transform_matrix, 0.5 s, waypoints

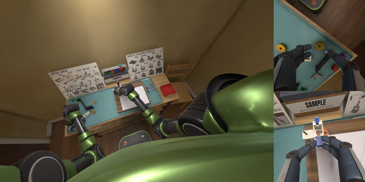R 572 -13 134, 58 -5 -82, -8 -100 1, 10, tips 0 -14 144, 12 14 146, -12 13 146. L 403 396 59, 0 0 -100, -49 87 0, 43, tips 0 31 146, 12 -29 147, -12 -29 147. Base. Camera 96 -21 891, 47 -16 -87, -33 -94 0
right matrix: 0.813 -0.080 0.577 0.572 -0.062 -0.997 -0.051 -0.013 0.579 0.005 -0.815 0.134; gripper: 0.010; thumb: 0.000 -0.014 0.144; index: 0.012 0.014 0.146; middle: -0.012 0.013 0.146
left matrix: -0.871 -0.492 0.000 0.403 -0.492 0.871 -0.002 0.396 0.001 -0.001 -1.000 0.059; gripper: 0.043; thumb: 0.000 0.031 0.146; index: 0.012 -0.029 0.147; middle: -0.012 -0.029 0.147
base: 0.000 0.000 0.000

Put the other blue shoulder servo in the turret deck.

right matrix: 0.809 -0.086 0.582 0.572 -0.065 -0.996 -0.057 -0.014 0.585 0.008 -0.811 0.116; gripper: 0.000; thumb: 0.000 -0.001 0.138; index: 0.012 0.002 0.142; middle: -0.012 0.002 0.141
left matrix: -0.870 -0.493 0.001 0.403 -0.493 0.870 -0.001 0.396 -0.001 -0.002 -1.000 0.056; index: 0.012 -0.030 0.147; middle: -0.012 -0.030 0.147
